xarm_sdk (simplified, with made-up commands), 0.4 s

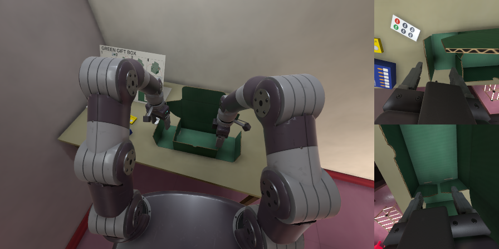R 420 -106 92, 0 0 -100, 99 -13 0, 73. L 461 181 112, -1 -1 -100, -39 -92 1, 70. Base. Head 6 53. Camera 15 8 711, 60 6 -80, 10 -100 0
right.set_servo_cartesian([419.6, -106.1, 92.0, -179.9, -0.2, 82.6])
right.set_gripper_position(657)
left.set_servo_cartesian([461.1, 180.6, 111.6, 179.3, 0.5, -23.2])
left.set_gripper_position(633)
base.move(0.0, 0.0, 0.0)
head.move(5.6, 52.8)

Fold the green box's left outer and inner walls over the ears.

right.set_servo_cartesian([418.8, -106.2, 83.5, -180.1, -0.2, 82.6])
right.set_gripper_position(661)
left.set_servo_cartesian([465.1, 187.2, 66.8, 182.5, 0.6, -8.0])
left.set_gripper_position(315)
base.move(0.1, 0.0, 0.0)
